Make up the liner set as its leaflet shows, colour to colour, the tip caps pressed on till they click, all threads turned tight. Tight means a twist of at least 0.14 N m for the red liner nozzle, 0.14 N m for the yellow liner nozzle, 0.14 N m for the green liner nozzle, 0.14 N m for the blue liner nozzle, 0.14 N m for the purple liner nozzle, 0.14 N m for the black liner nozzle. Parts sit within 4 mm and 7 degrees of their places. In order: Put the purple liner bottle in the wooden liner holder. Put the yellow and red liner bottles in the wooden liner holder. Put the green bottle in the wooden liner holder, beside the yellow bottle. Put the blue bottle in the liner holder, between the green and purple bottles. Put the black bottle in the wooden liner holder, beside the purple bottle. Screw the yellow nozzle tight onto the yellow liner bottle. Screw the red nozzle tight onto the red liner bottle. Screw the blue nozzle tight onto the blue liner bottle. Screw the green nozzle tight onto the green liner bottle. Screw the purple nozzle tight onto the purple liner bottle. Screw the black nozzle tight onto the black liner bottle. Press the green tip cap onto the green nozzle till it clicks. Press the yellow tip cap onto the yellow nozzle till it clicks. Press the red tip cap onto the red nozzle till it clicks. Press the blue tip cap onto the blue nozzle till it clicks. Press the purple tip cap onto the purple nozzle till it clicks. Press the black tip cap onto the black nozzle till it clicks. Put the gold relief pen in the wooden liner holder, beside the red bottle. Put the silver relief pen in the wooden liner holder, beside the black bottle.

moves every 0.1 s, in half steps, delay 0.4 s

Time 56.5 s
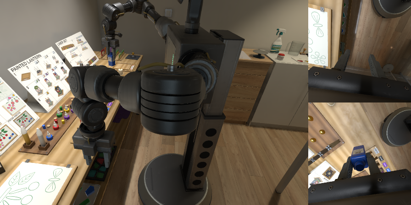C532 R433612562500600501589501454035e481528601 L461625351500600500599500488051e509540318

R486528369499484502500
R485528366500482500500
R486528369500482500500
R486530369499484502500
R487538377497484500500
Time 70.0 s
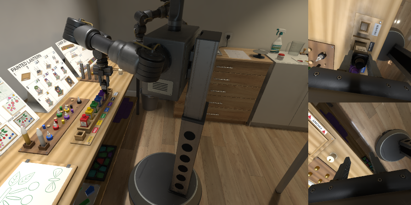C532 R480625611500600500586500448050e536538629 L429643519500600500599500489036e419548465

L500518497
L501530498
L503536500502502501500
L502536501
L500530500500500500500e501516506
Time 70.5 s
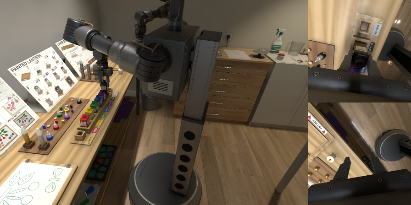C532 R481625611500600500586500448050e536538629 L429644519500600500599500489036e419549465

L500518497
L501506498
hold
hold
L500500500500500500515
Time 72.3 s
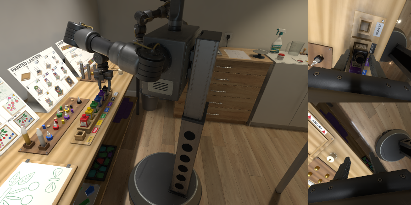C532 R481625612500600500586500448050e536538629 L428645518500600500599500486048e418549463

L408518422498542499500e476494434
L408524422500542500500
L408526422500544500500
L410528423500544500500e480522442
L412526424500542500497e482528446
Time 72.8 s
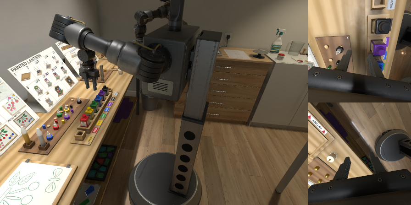C532 R481625611500600500586500448050e536538629 L407642501500600500589500455044e412543447

L425522436500534500500e485532455
L442516451499526502500e491524469
L468510472500516503500
hold
L500500500
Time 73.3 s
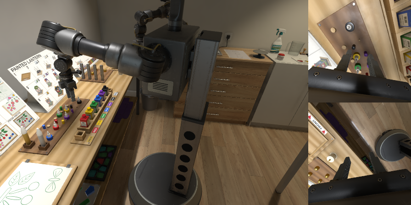C532 R481625611500600500586500448050e536538629 L384649481501600500566499425041e407549432

hold
hold
hold
L502514501
L502532501
L503548500
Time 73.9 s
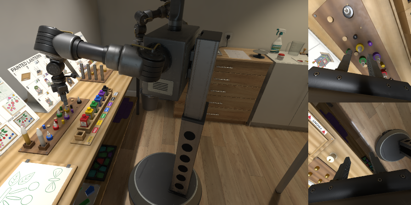C532 R481625611500600500586500448050e536538629 L380650477500600500561500421041e406550430

L501556498e498552506
L500552500e499552504
L501540498500500500475
L500520500
hold
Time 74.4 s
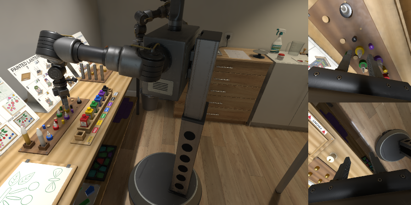C532 R481625611500600500586500448050e536538629 L380659478500600500561500421041e406558431

hold
L501496498
L501476498
L508454496500492500500
L536440481500456500500
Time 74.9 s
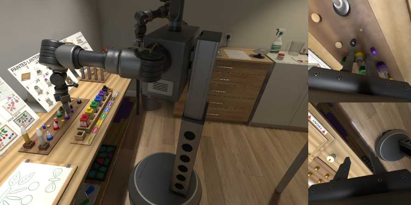C532 R481625611500600500586500448050e536538629 L380665478500600500561500421027e406563431

L566438466500420500500
L583442454501400498500e499472423
L589446451500392497500
L591450452500390497500
L590454454500390497500e506478443
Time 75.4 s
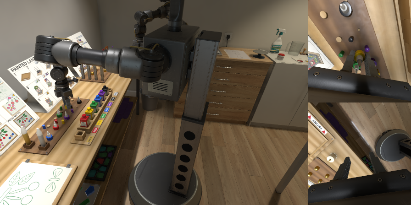C532 R481625612500600500586500448050e536538629 L387653474499600500582501442027e405556422

L590458454500392497500e510458458
L588464453500396497500e512458467
L568486463500420497500e508474479
L545508475500448497500e504488495
L523514489500474497500e500496503
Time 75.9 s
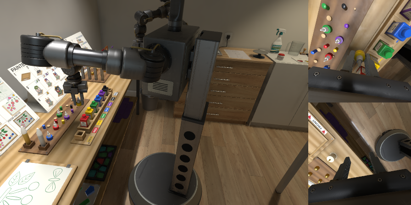C532 R481625611500600500586500448050e536538629 L409641463499600500596501529027e406551407

hold
hold
hold
hold
hold
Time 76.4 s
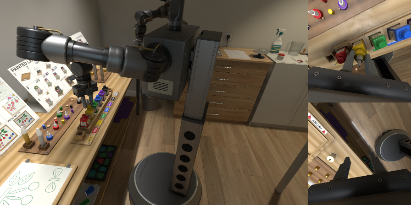C532 R481625611500600500586500448050e536538629 L422640456500600500568500573027e408545403

L501504498
L501510498
L501512498
L501512498
L500510500
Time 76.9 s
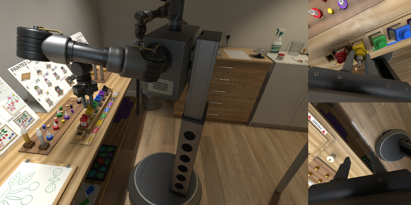C532 R481625611500600500586500448050e536538629 L422640456500600500568500573027e407545403

L500508500499506502500
L500504500500544500500
L498502499500586500500
L498502499500606500500e502494504
L501502498500610500500
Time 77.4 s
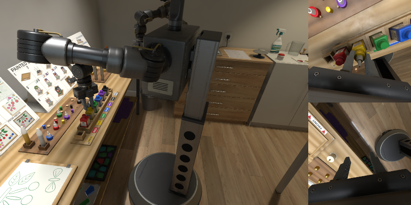C532 R481625611500600500586500448050e536538629 L422643456500600500569500573027e407547403

L501502498500612500500
L500502500500610500500
L500502500500610500500e501494506
L500502500500608500500
L500502500500610500500
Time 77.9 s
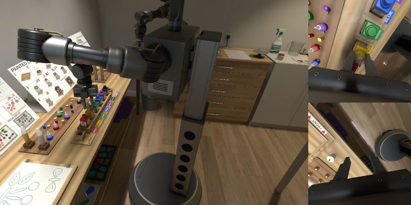C532 R481625612500600500586500448050e536538629 L422643455500600500599500489027e407547403

L500502500500610500500
L501502498500610500500
L501502498500610500500e501496506
L500502500500608500500
L500502500500608500500
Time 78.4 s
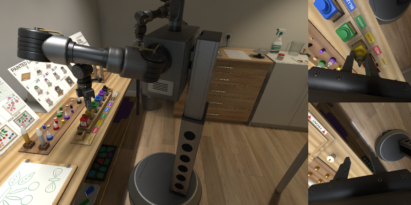C532 R481625611500600500586500448050e536538629 L422643456500600500543500410027e407546403

L501502498500610500500e500496503
L501502498500612500500
L500502500500610500500
L500502500500610500500
L500502500500608500500e500496503
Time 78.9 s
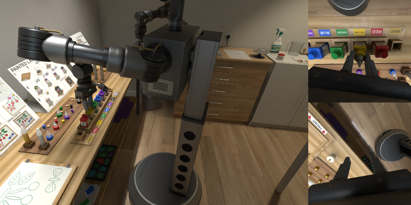C532 R481625611500600500586500448050e536538629 L422643456500600500455500411027e407545404

L500502500500608500500
L500502500500610500500
L500502500500610500500e500498500
L500502500500608500500
L500502500500608500500
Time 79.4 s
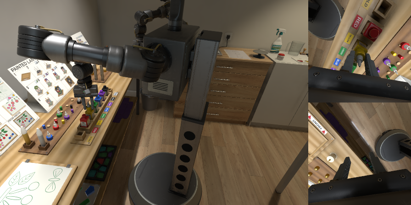C532 R481625611500600500586500448050e536538629 L422643456500600500400500501027e407544405

L500502500500610500500e502494504
L500502500500610500500
L500502500500610500500
L500502500500602500500
L500502500500566500500
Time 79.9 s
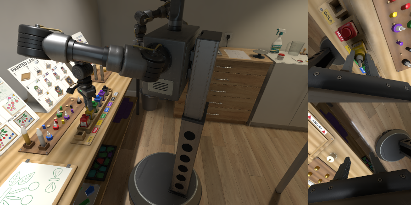C532 R481625611500600500586500448050e536538629 L422643456500600500448500586027e408543405

L500502500500526500500
hold
hold
L500502500500498500510
hold
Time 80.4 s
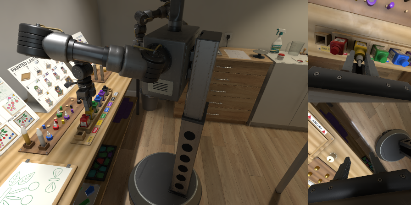C532 R481625611500600500586500448050e536538629 L422643456500600500516500599027e408543405

L501500498
L500500500500500500500
L500498500500492500500
L500500500500454500500e500496503
L500500500500412500500
L500500500500394500500
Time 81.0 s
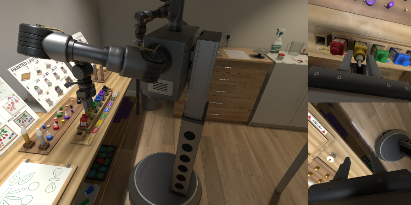C532 R481625611500600500586500448050e536538629 L422643455500600500516500599037e408543405

L500500500500388500500e498504496
L500500500500386500500
L500500500500386500500e500500497
L500500500500388500500
L500498500502388501500
